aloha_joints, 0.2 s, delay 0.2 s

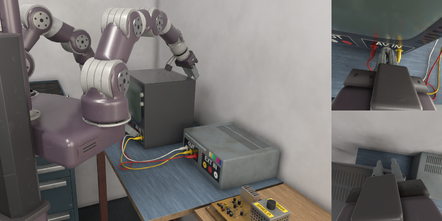R joints -7 36 40 37 -27 35 42, 710 -164 308, 60 -19 -78, -30 -95 0, 27. L joints -14 33 72 67 -27 -40 6, 485 19 58, 59 -44 -68, -59 -81 1, 11. Torso joints 791. Base. Camera -513 -676 585, 83 44 -33, 48 -88 3
[-0.240, 0.568, 1.265, 1.171, -0.465, -0.698, 0.097, 0.12, -0.129, 0.620, 0.692, 0.637, -0.474, 0.612, 0.741, 0.28, 0.791, 0.000, 0.000, 0.000]

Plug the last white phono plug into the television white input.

[-0.248, 0.588, 1.252, 1.145, -0.459, -0.699, 0.101, 0.00, -0.131, 0.613, 0.696, 0.645, -0.467, 0.613, 0.736, 0.29, 0.791, 0.000, 0.000, 0.000]
